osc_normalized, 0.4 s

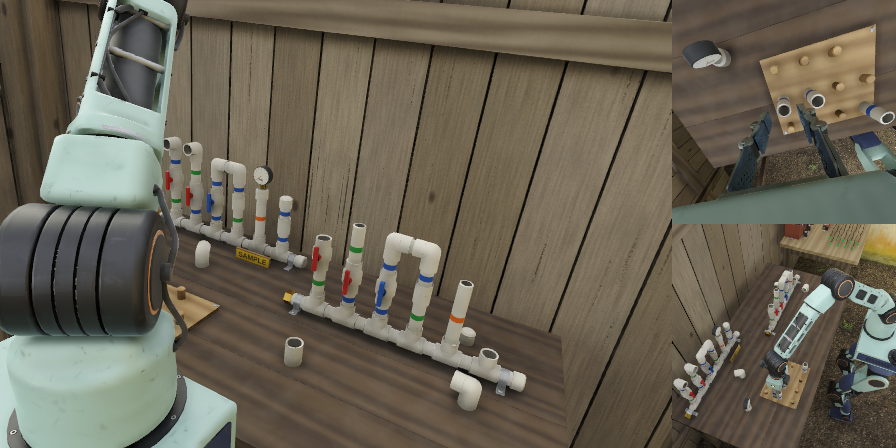R 377 436 116, -2 -1 -100, 1 -100 1, 47. Base. Camera -177 -302 564, 85 36 -37, 43 -89 12

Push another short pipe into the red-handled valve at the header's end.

[0.001, -0.002, -0.073, 0.000, 0.000, 0.000, 0.32, 0.000, 0.000, 0.000]
